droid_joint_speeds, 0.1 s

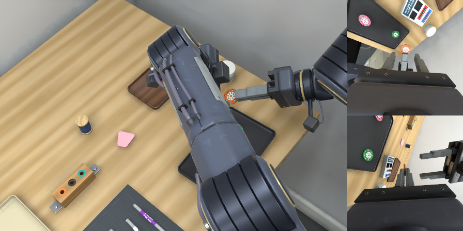R joints -36 57 -72 130 -48 -86 -72, 509 -193 134, 83 45 -32, 14 40 91, 4. L joints -29 61 3 51 8 73 62, 534 -157 177, -15 -44 -89, 56 -78 29, 53. Torso joints 536. Camera 240 301 922, 39 -39 -84, -80 -59 -9

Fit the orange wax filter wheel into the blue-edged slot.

[-0.08, -0.11, 0.16, -0.03, 0.22, 0.44, 0.57, 1.00, 0.05, -0.19, -0.01, -0.38, 0.00, 0.57, 0.02, 0.52, 0.000]
